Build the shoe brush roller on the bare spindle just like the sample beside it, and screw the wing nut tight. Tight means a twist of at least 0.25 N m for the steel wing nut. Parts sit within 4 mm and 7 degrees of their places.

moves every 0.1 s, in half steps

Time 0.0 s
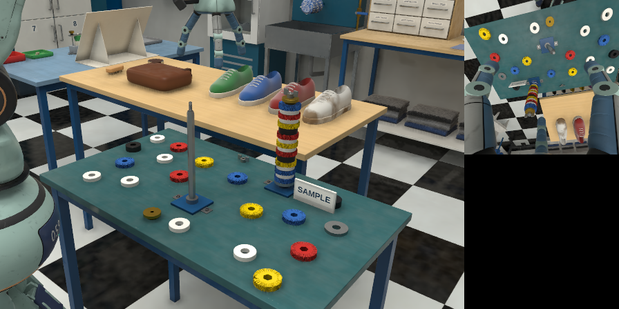C524 R492551514499600500485500599142t500418647i571541647m429541647e419470471

hold
B500499503
B502495509
B504490518
B506484527
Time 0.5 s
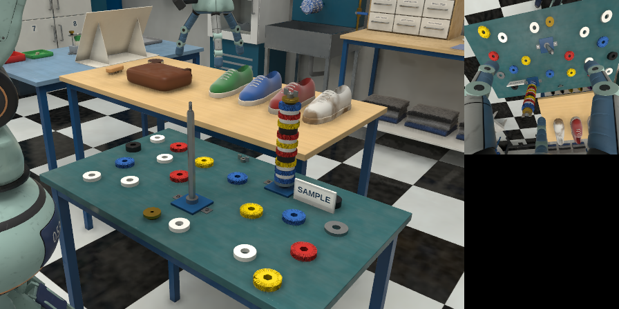C524 R491551515499600500481500598142t500418647i571541647m429541647e420470469

B507480536
B509476544
B511472551
B512469556
B514467561
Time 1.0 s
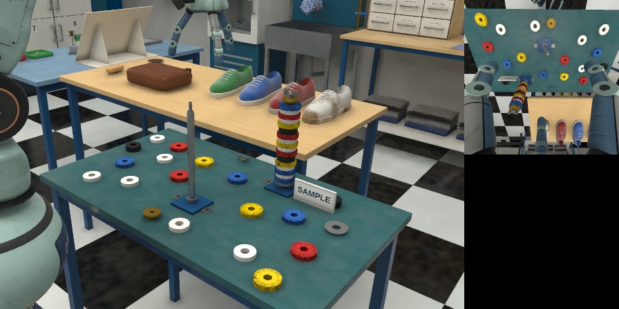C524 R488551519499600500465500594142t500418647i571541647m429541647e425470461

B514466563
B515464566
B515464567
B515464566
B514465564
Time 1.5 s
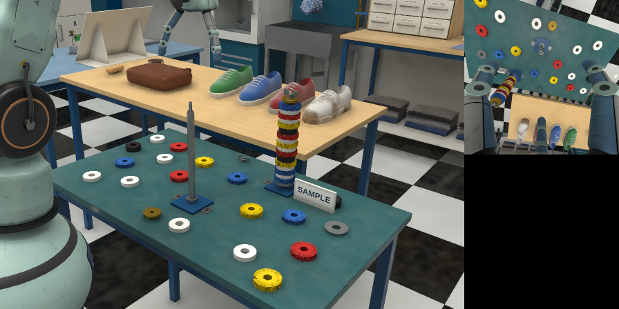C524 R482551523499600499442500581142t500418647i571541647m429541647e435470452

B513467560
B512470555
B511473550
B509477543
B507481536
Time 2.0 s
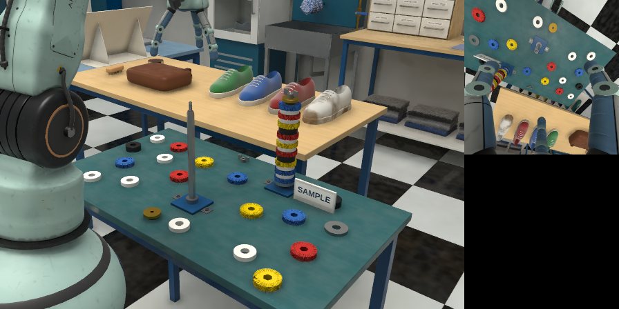C524 R477551525499600499427500569142t500418647i571541647m429541647e445470447

B505485527
B503490518
B502495508
hold
hold
